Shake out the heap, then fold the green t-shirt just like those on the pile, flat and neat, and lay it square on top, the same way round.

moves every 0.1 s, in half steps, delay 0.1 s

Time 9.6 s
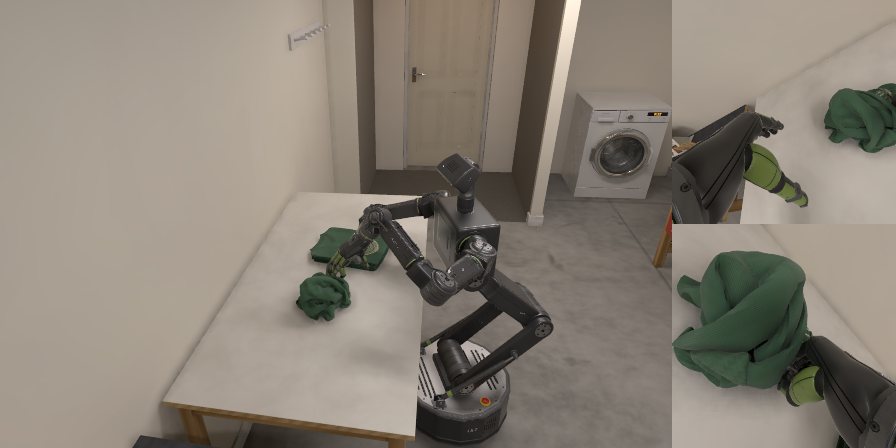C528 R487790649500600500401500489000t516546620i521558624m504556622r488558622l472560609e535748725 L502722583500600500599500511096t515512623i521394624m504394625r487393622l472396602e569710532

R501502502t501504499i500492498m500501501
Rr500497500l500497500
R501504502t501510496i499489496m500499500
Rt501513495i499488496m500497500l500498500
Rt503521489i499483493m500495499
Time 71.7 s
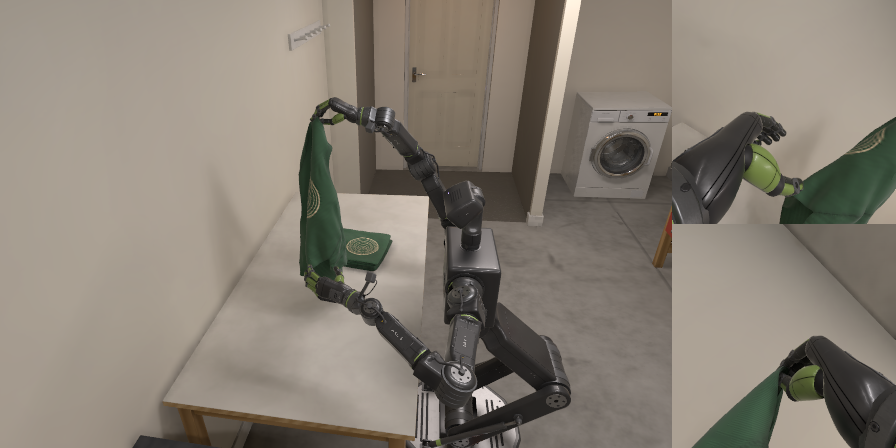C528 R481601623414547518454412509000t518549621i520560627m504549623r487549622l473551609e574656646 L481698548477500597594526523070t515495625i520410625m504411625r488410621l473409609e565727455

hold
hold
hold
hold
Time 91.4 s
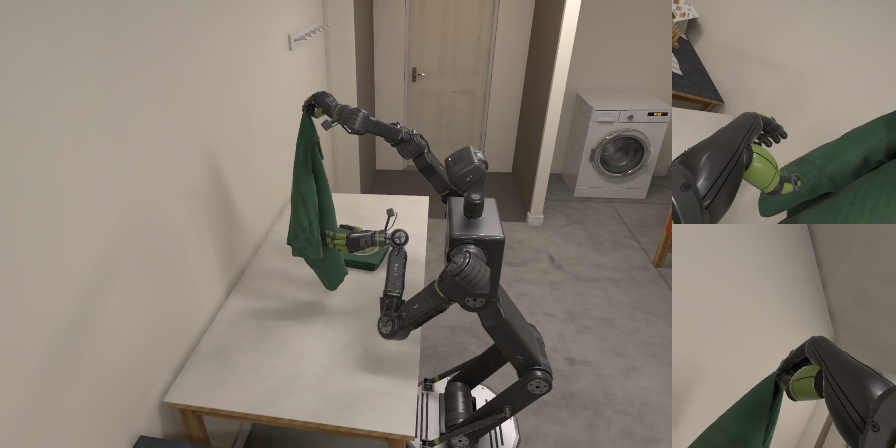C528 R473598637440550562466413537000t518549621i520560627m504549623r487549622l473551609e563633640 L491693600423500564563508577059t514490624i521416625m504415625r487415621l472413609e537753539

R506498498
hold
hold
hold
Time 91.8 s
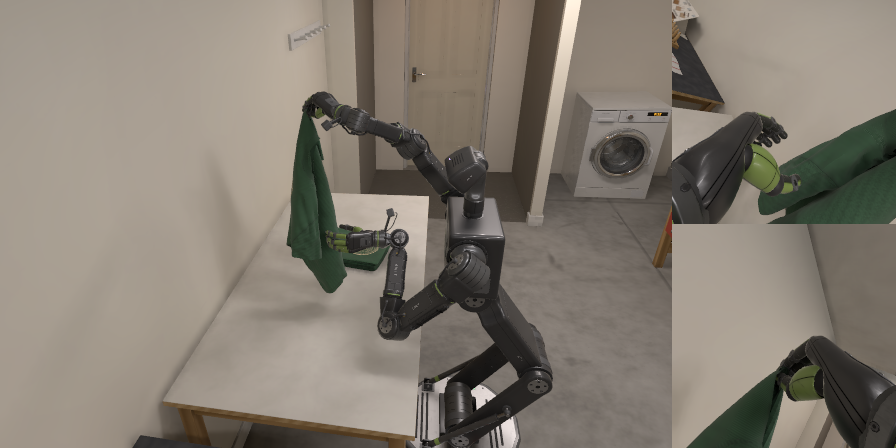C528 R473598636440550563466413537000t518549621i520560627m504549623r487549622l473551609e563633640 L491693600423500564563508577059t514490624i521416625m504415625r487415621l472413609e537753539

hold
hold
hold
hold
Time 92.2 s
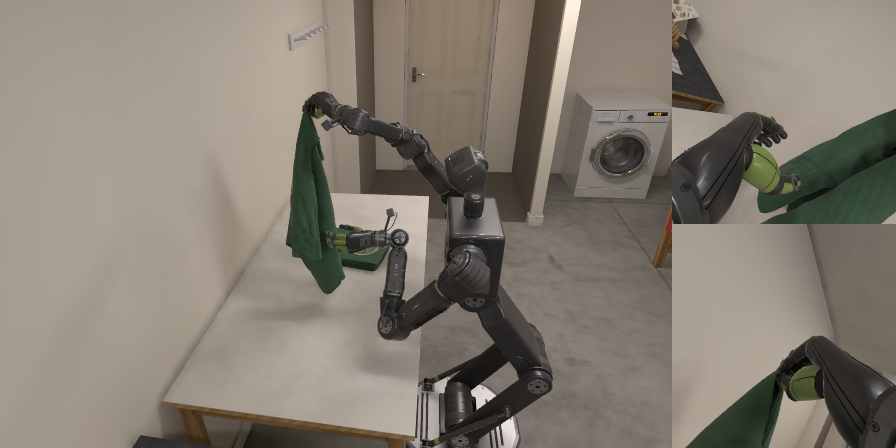C528 R473598636440550562466413537000t518549621i520560627m504549623r487549622l473551609e563633640 L491693600423500564563508577059t514490624i521416625m504415625r487415621l472413609e537753539

hold
hold
hold
hold
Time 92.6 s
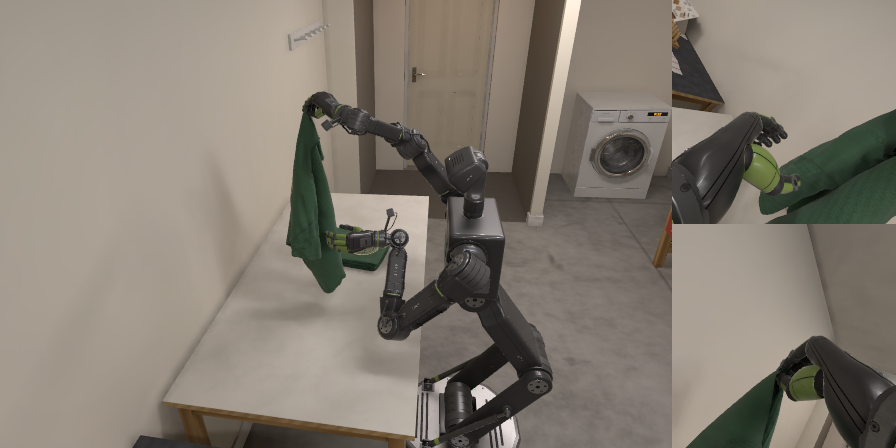C528 R473598636440550562466413537000t518549621i520560627m504549623r487549622l473551609e563633640 L491693600423500564563508577059t514490624i521416625m504415625r487415621l472413609e537753539

hold
hold
hold
hold
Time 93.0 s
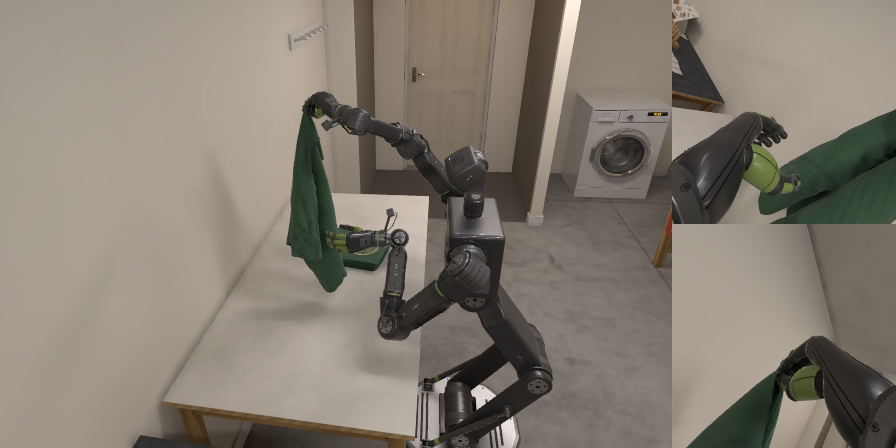C528 R473598636440550562466413537000t518549621i520560627m504549623r487549622l473551609e563633640 L491693600423500564563508577059t514490624i521416625m504415625r487415621l472413609e537753539

hold
hold
hold
hold
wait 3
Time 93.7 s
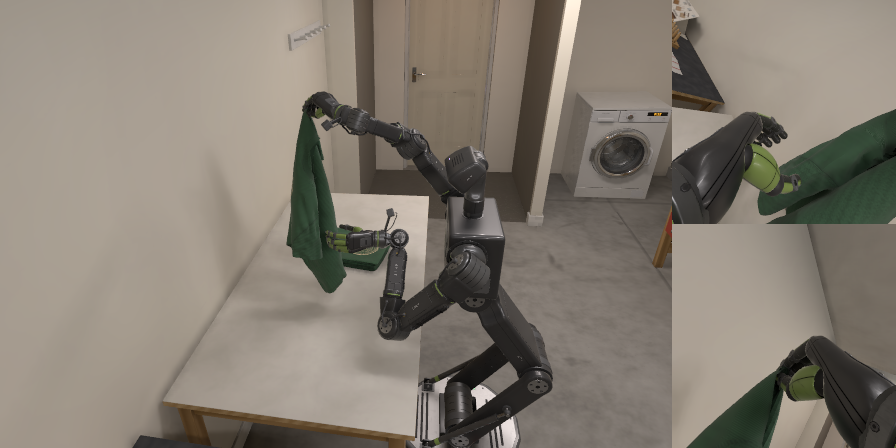C528 R473598636440550562466413537000t518549621i520560627m504549623r487549622l473551609e563633640 L491693600423500564563508577059t514490624i521416625m504415625r487415621l472413609e537753539

hold
hold
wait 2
L501500502498496501500t501501500i500499500l500499500
L500502504496492501500t501502500i500498500m500499500r500499500
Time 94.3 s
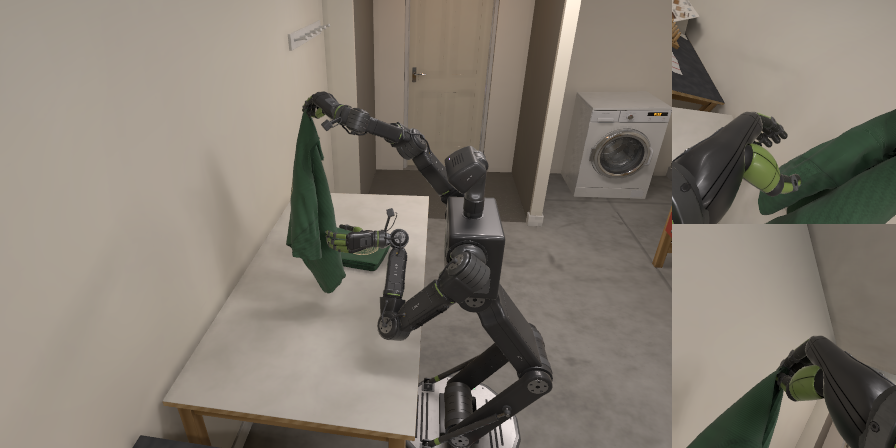C528 R473598636440550562466413537000t518549621i520560627m504549623r487549622l473551609e563633640 L491694600423500563563508577059t514490624i521416625m504415625r487415621l472413609e537753539

L497506510494488502500
L494508513493484505500t500502500i500498500m500498500r500498500l501498500
L492508514491480505500e493490520
L491510516491478504500t500502500i500498500m500498500r500498500l500498500e493486526
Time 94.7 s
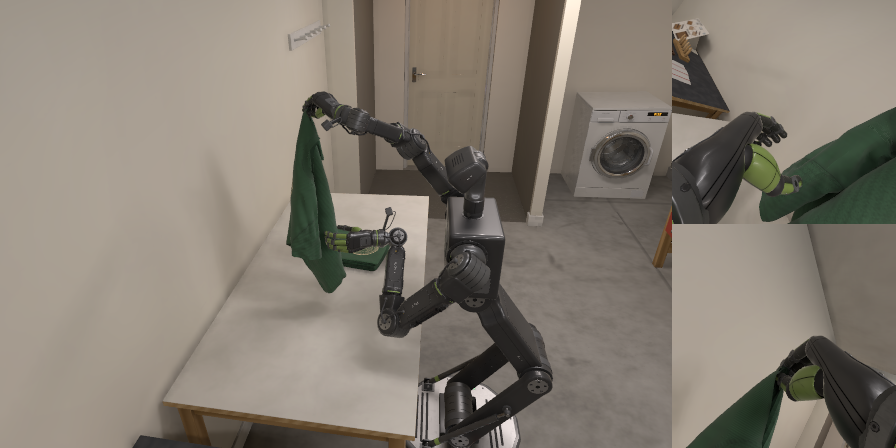C528 R473598636440550563466413537000t518549621i520560627m504549623r487549622l473551609e563633640 L490695602416500555554513583063t515492624i521414625m504414625r487414621l472411609e537752542

L490508519491476504500t500502500e493484531
R504496499 L489508521491476505500t500503500i500498500m500498500r500498500l500499500e486476529
L489504521491478505500t500502500e477466524
L489502521491478504500m500498500r501498500l500498499e473460525
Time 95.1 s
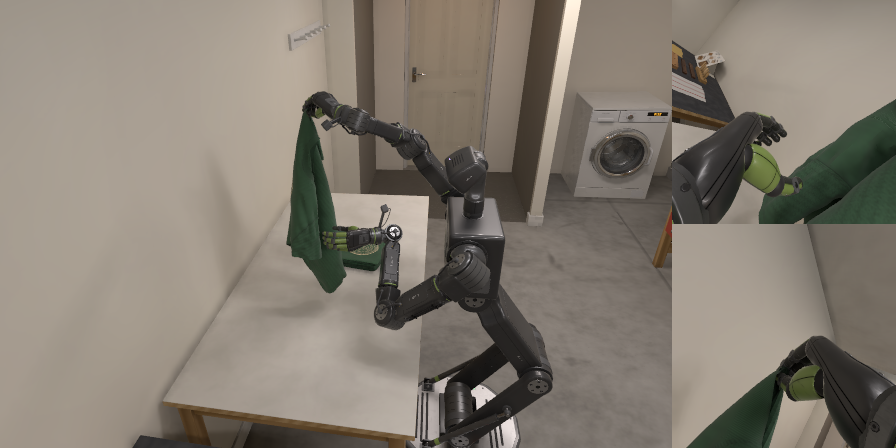C528 R473598637440550562466414537000t518549621i520560627m504549623r487549622l473551609e563633639 L487698606408501539538521590067t515495624i521412625m504412625r487412622l472410609e534748548

L486500520491478504500t500501500i500499500e474456527
L485500521493478503500r500499500e479458529
L483498524493480503500e485460534
L482498526494482500500l500501501
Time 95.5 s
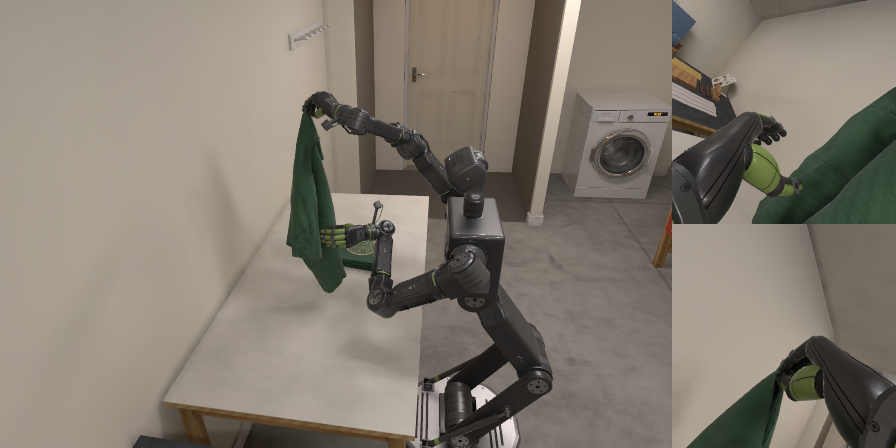C528 R473598636440550562466413537000t518549621i520560627m504549623r487549622l473551609e563633639 L483698610403500523522528594069t515495624i521411625m504411625r488410622l472409608e529739554

L487498527496484500500
L494496528496490501500l500500501
L501496530498496501500l500499500
L503498529
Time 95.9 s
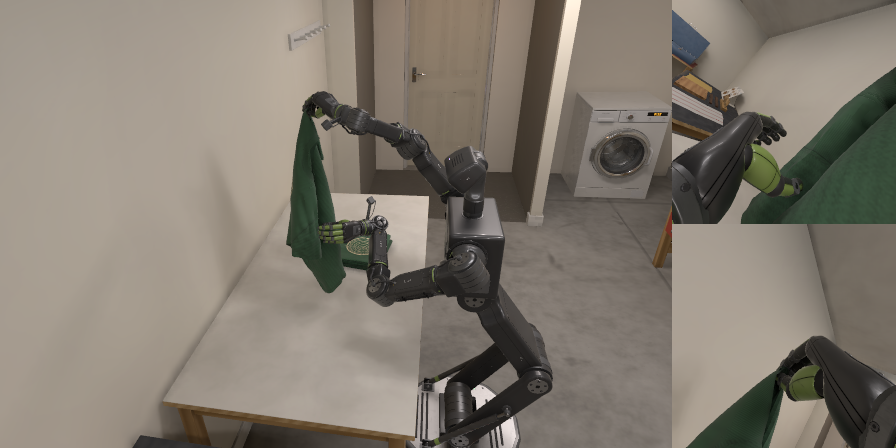C528 R473598637440550562466414537000t518549621i520560627m504549623r487549622l473551609e563633639 L480698616401500513512531594070t515496624i521411625m504411625r487410622l472409609e529734562

L499498526
L495498519e499482515
L487498516500500500500e491474510
L479498512e490474506
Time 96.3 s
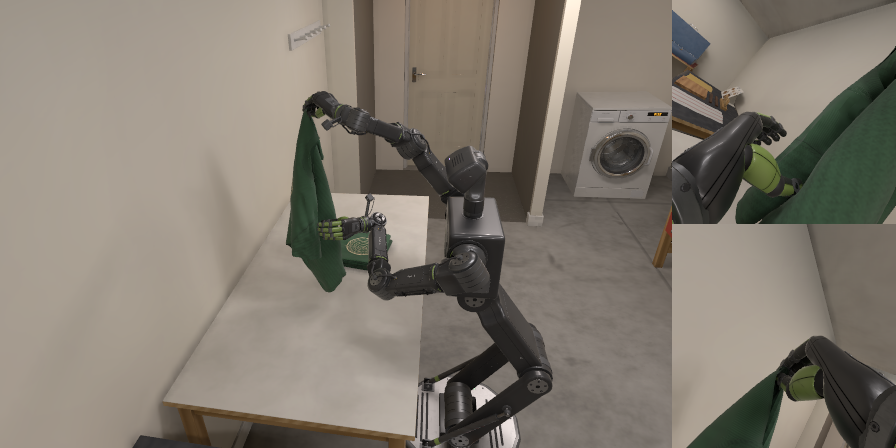C528 R473598637440550562466413537000t518549621i520560627m504549623r487549622l473551609e563633639 L479698622401500512512531594070t515496624i521411625m504411625r487410622l472409608e531731568

L475498507e489474504
L476496505e487474501
L479498502e489480500
L487498499e493486498
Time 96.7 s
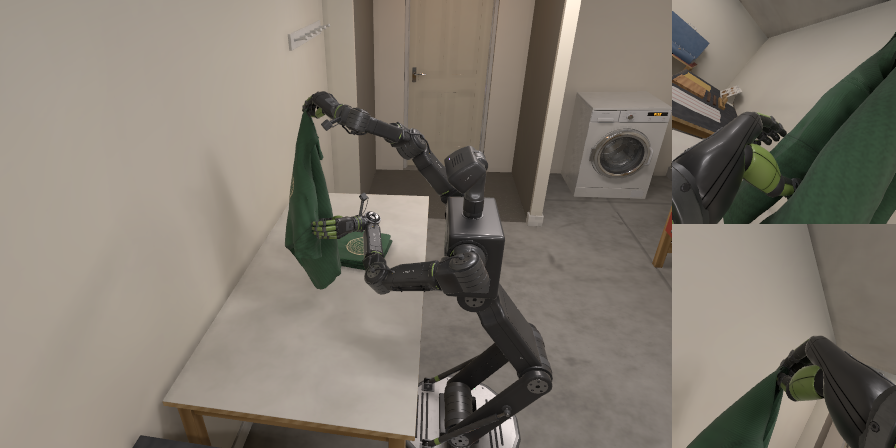C528 R473598637440550562466414537000t518549621i520560627m504549623r487549622l473551609e563633639 L473698624401500512512531594070t515496624i521411625m504411625r487410622l472409608e528725569

L495496498
hold
hold
hold
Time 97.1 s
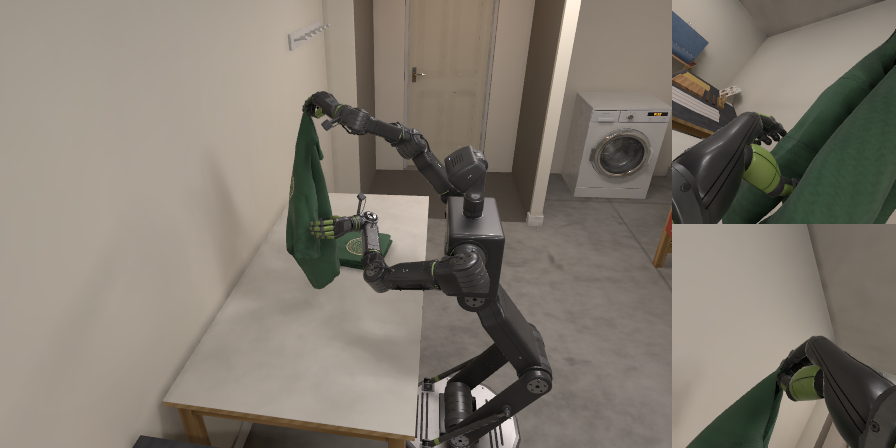C528 R473598637440550562466413537000t518549621i520560627m504549623r487549622l473551609e563632640 L472698624401500512512531594070t515496624i521411625m504411625r487410622l472409608e528724569

hold
hold
L502498495
hold
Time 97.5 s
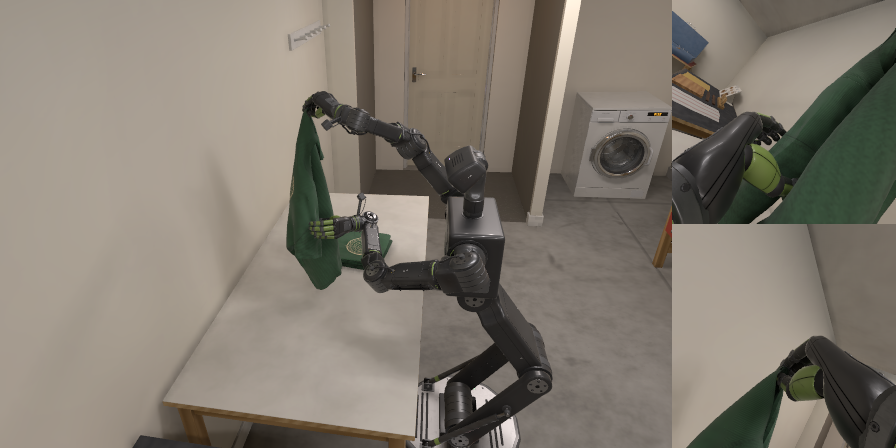C528 R473598637440550562466414537000t518549621i520560627m504549623r487549622l473551609e563632640 L472698624401500512512531594070t515496624i521411625m504411625r487410622l472409608e528724569

hold
hold
hold
hold
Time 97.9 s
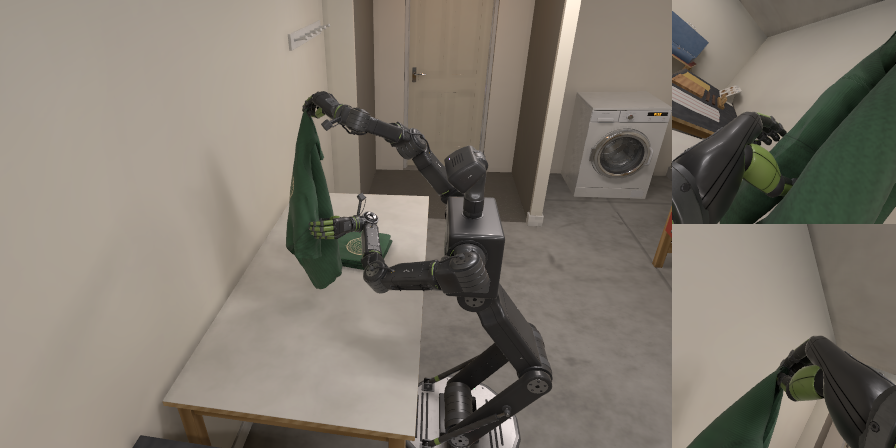C528 R473598637440550562466414537000t518549621i520560627m504549623r487549622l473551609e563632640 L472698623401500512512531594070t515496624i521411625m504411625r487410622l472409608e527724568

hold
hold
hold
hold
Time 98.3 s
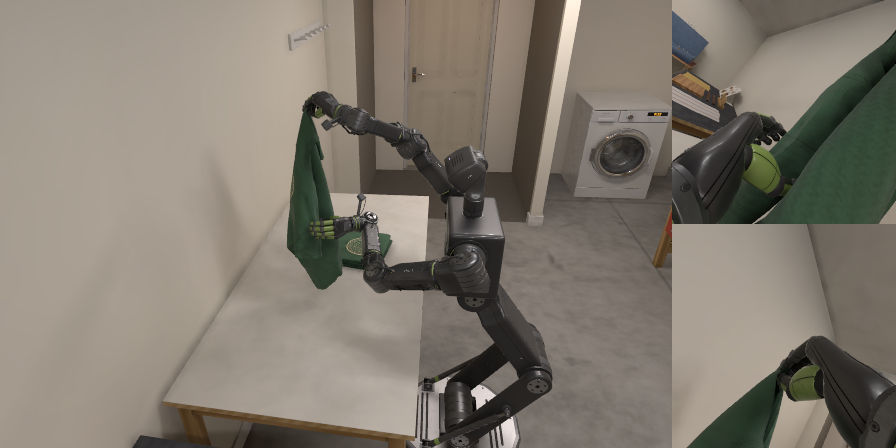C528 R473598637440550562466414537000t518549621i520560627m504549623r487549622l473551609e563632639 L472698623401500512512531594070t515496624i521411625m504411625r487410622l472409608e527724568

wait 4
L505498496t500494500i500504500m500501500r500507500l500506501
L507498497t501481499i499510500m500505499
L509498496t502468496i499517499m500509499l500505500
L509496496t503463491i499521497m500513498r500505500l500505500
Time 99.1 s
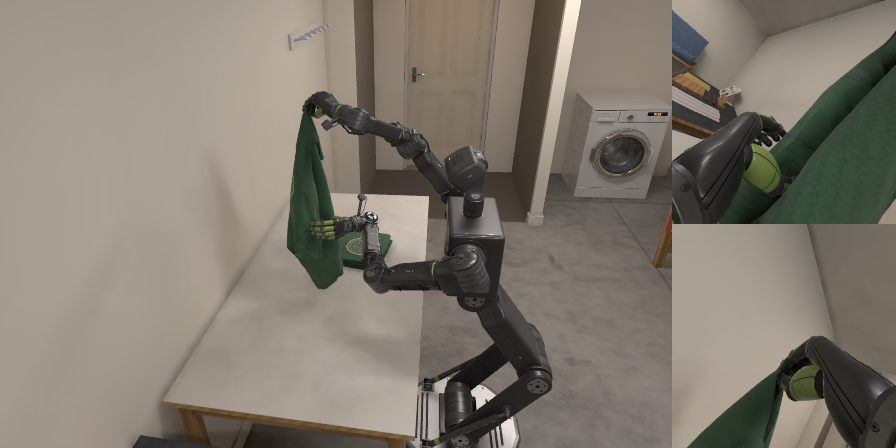C528 R473598637440550562466414537000t518549621i520560627m504549623r487549622l473551609e563632639 L472698623401500512512531594060t515489624i521415625m504412625r487415622l472414609e527724568

L509498496t502472491i500519496m500515498r500509500l500509500
L509498496t500489497i500512498m500512499r500513500l500512500e504510500
L509498496t499504503i500504501m500508500r500513500l500512500e505512502
L507498497t499510505i500500502m500504501r500510500l500509500e504508500
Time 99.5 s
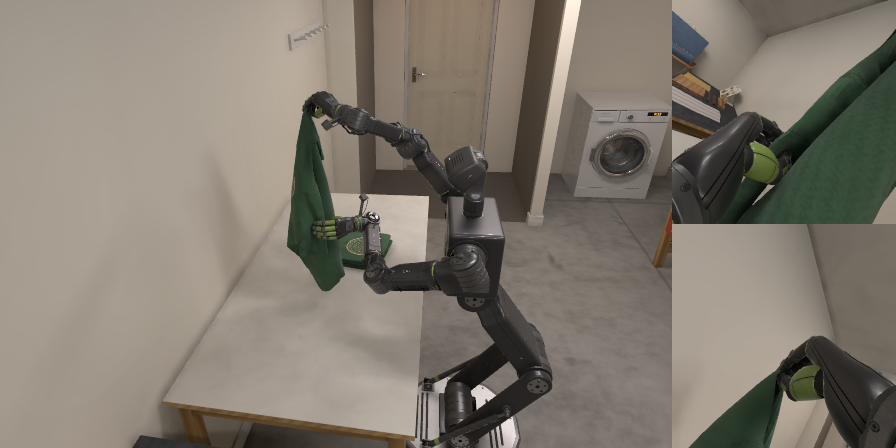C528 R473598637440550562466414537000t518549621i520560627m504549623r487549622l473551609e563633639 L474698623401500512512531594006t517454617i520437622m504429623r487425622l472424609e528725568

Lt499509504m500503501r500507500l500507500e503504501
L503496497t499507503r500505500l500505500
Lt499506502i501499501m500501501r500504500l500504500
Lt499502501i500500501m500501501r500503500l500503500
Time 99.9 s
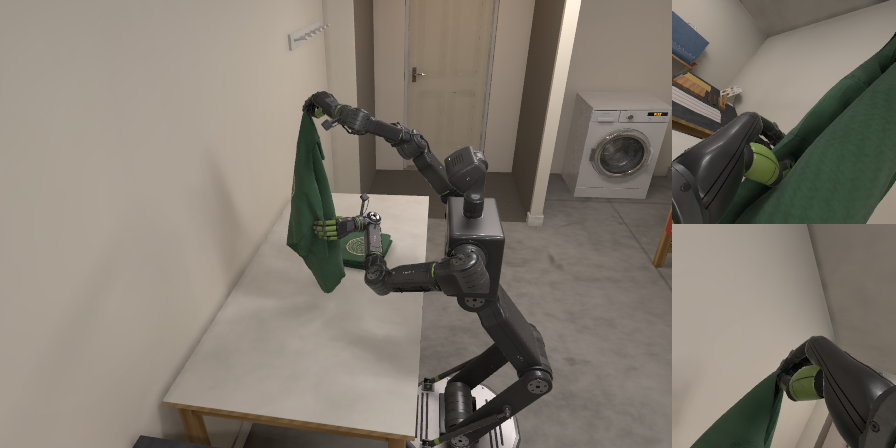C528 R473598637440550562466414537000t518549621i520560627m504549623r487549622l473551609e563633639 L475698623401500512512531594013t516464622i520437624m504434624r487436622l472434609e528726568

Lt500496499i500503500m500503500
Lt501491498i500506499m500504499r500502500l500502500
Lt502481493i500511496m500507498r500502500l500502500
Lt503474488i499516494m500509497r500502500l500502500
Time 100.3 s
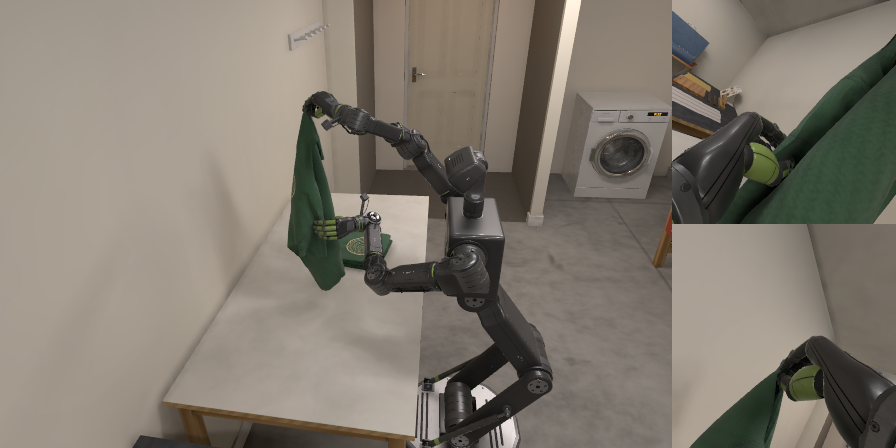C528 R473598637440550562466414537000t518549621i520560627m504549623r487549622l473551609e563633639 L474698623401500512512531594009t516463622i521440624m504436625r487439622l472437609e528726568

Lt503477488m500508497r500503500l500503500
Li499515495
Lt503478489i500516494m500506498r500503500l501503500
Lt503478489m500507498
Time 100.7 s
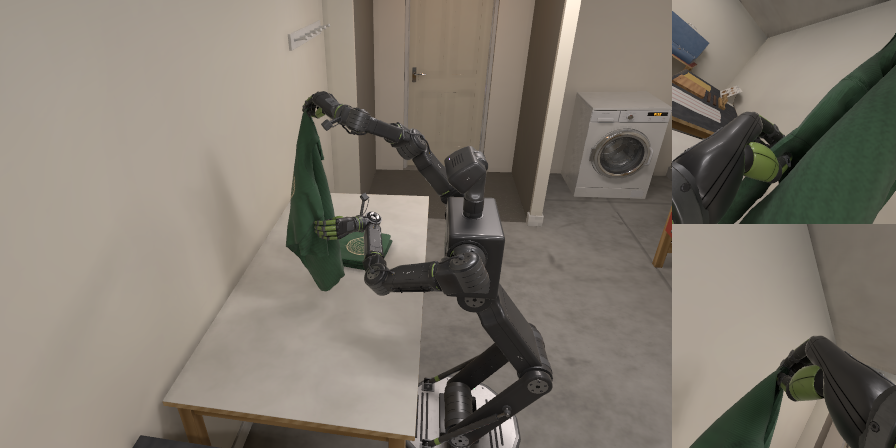C528 R473598637440550562466413537000t518549621i520560627m504549623r487549622l473551609e563633639 L474698623401500512512531594000t516456620i520442624m504441623r487442622l472440609e528726568

L504498499t503477488i500517493r500502500l500502500
Li500518493m501508498r500502500l500502500
Lt503477488m501508497
Lt503476488i499519493m501508497
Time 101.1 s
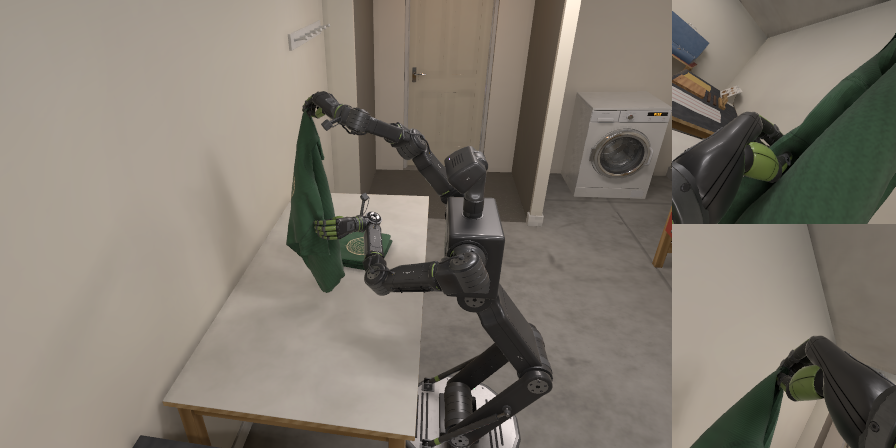C528 R473598637440550562466413537000t518549621i520560627m504549623r487549622l473551609e563633639 L475698623401500512512531594000t516455621i520442625m504442624r487445622l472443609e528726568

Lm500508496r500502500l500501500
Lt503475487i499520492m500509497l500502500
Lr500502500
Lt504474486
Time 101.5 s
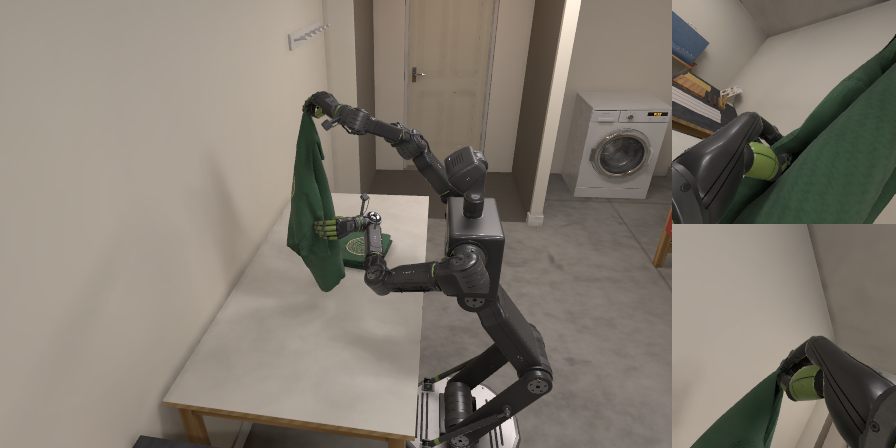C528 R473598637440550562466413537000t518549621i520560627m504549623r487549622l473551609e563633639 L475698623401500512512531594000t516455621i520442625m504443624r487447622l472445609e528726568

Lm501509496r500501500l500501500
Lm501509496r500501500l500501500
Li494520491
Lr500501500l500501500
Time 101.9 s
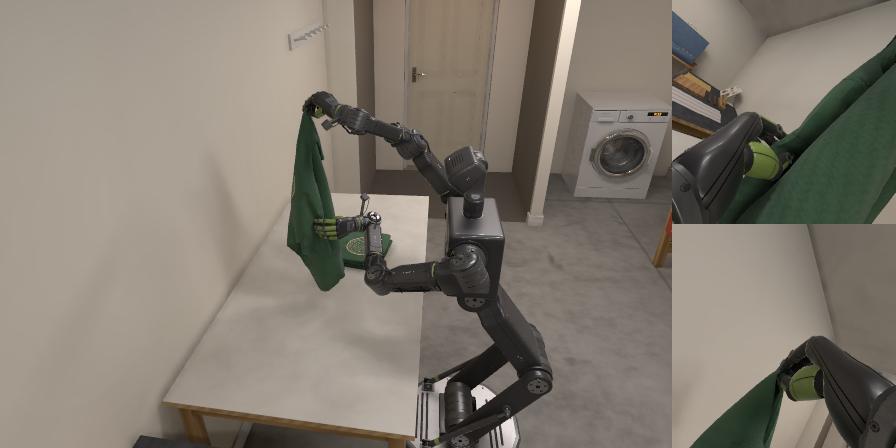C528 R473598637440550562466414537000t518549621i520560627m504549623r487549622l473551609e563633639 L475698623401500512512531594000t519455622i526443626m504444625r487448622l472446609e528726568

Lt501474486
Lt501474486i490518493
Lm501509496l500501500
Li491519492r500501500
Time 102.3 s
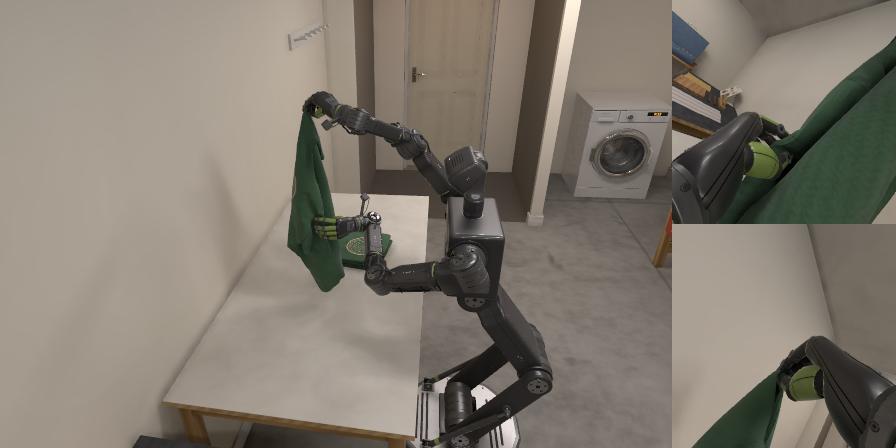C528 R473598637440550562466414537000t518549621i520560627m504549623r487549622l473551609e563633639 L475698623401500512512531594000t517454621i528444625m504445625r487449622l472447609e528726568

Lt504474485i495522490l500501500
Li498524489m501510495r500501500
hold
Lr500501500l500501500
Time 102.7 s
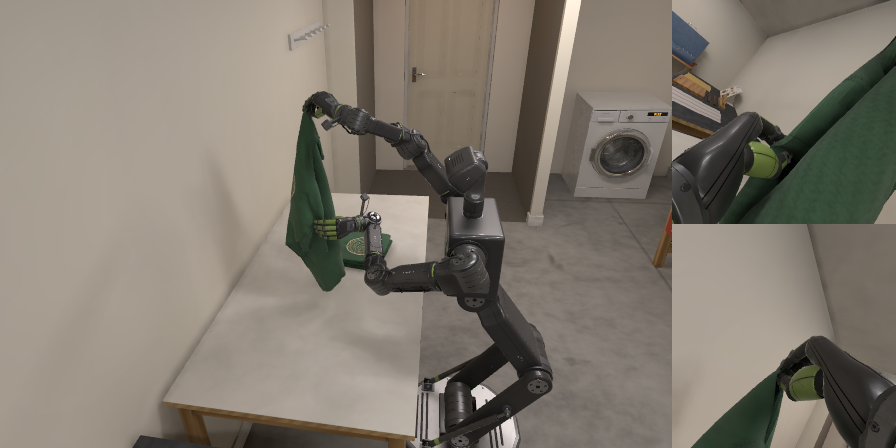C528 R473598637440550562466413537000t518549621i520560627m504549623r487549622l473551609e563633639 L475698623401500512512531594000t517453621i524441627m505445625r487450622l472448610e528726568

hold
hold
hold
hold
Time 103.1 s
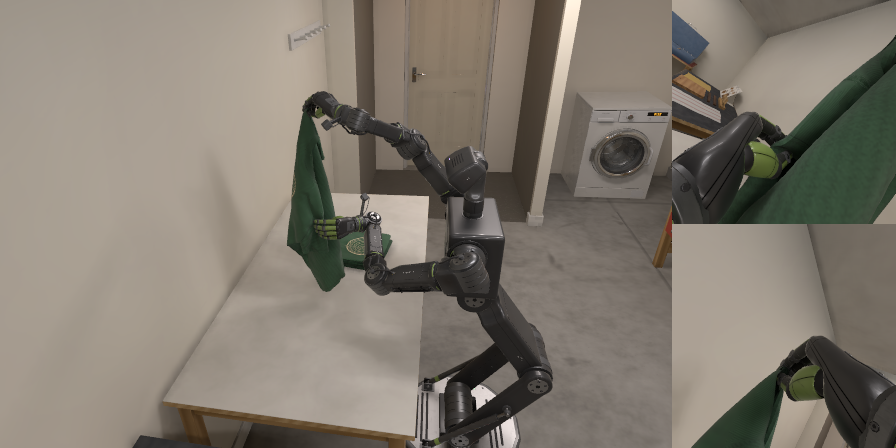C528 R473598637440550562466414537000t518549621i520560627m504549623r487549622l473551609e563633639 L475698623401500512512531594000t517453621i523441627m505445625r487451622l472449610e528726568

hold
R506500500502498499500 L501496487496502500500
R508502505502496499500 L501492474491504499500
R510504509500494500500 L502488461489506498500
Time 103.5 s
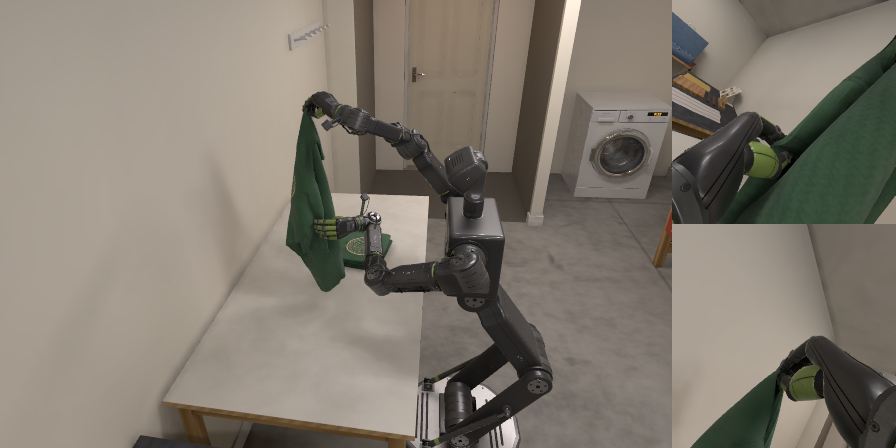C528 R473598637440550562465413536000t518549621i520560627m504549623r487549622l473551609e563633640 L475698622401501513512532594000t517453621i523441627m505445625r487451622l472449609e528726567

R511508511500490500500 L502482450484508498500
R512510515500488500500 L500476440478508498500
R515510518500488500500 L501472435475510497500e477508419
R515510518500486500500 L498470434474510495500e489520423
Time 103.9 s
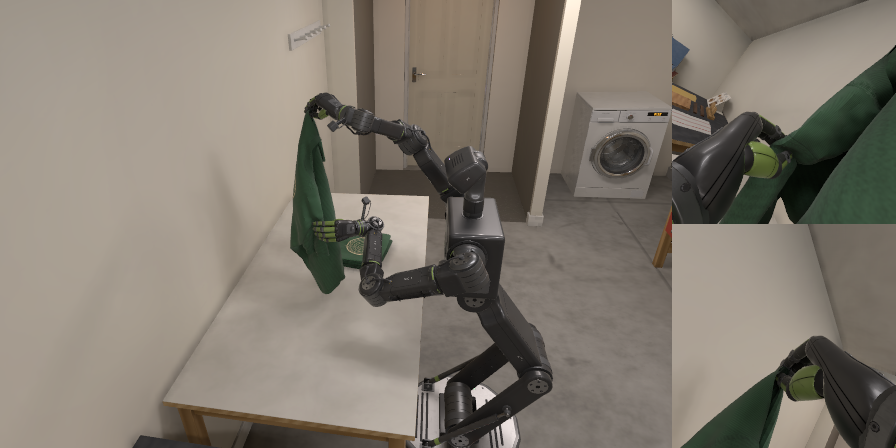C528 R475600640436550558463413533000t518549621i520560627m504549623r487549622l473551609e566632650 L474695612402504518518544588000t517453621i523441627m505445625r487451622l472449610e522728554

R515510516500486500500 L497468437477510496500e497524431
R512508515500488500500 L498464439477510496500e494510429
R512508515499488498500 L497462441475512497500e491496426
R509508513499486498500 L494458445476510499500e494494436
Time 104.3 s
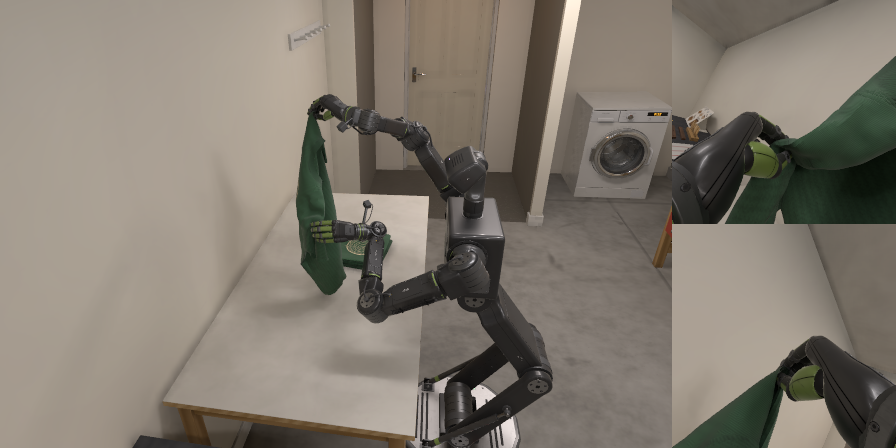C528 R477603643430550552460413529000t518549621i520560627m504549623r487549622l473551609e569633661 L474688599404512525527558577000t517453621i523441627m505445625r487451622l472449610e520731537

R509508513499486498500 L492454445478510498500e498494439
R509504513499488498500 L492450445477510496500
R511504513499488498500 L492446447477510496500
R511506511499488498500 L491444450477510496500
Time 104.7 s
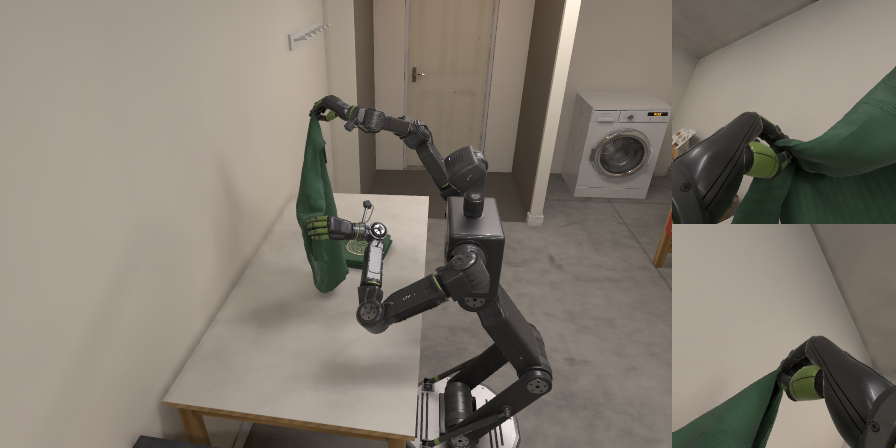C528 R479605646426551544456414526000t518549621i520560627m504549623r487549622l473551609e572634670 L471679587407520530535570562000t517453621i523441627m505445625r487451622l472449610e519728523

R511506513497488499500 L492442452477510496500
R509504512498486501500 L493438455478510498500e496450439
R509504512500486500500 L493438460476510499500e498444445
R509504513499488498500 L495440465475512497500e501448448
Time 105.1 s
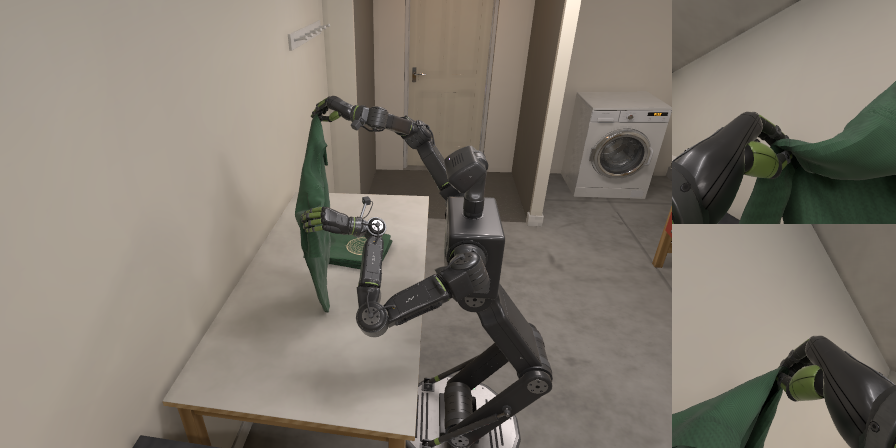C528 R480607648423552536453415522000t518549621i520560627m504549623r487549622l473551609e575637677 L469667576410528533541579546000t517453621i523441627m505445625r487451622l472449610e518719510

R511504513499488498500 L496438467477512496500e503448458
R511504511499486498500 L497436471477510496500e503448463
R511506511499486498500 L496436474475510497500e505444468
R509506513499488498500 L495436476474512495500
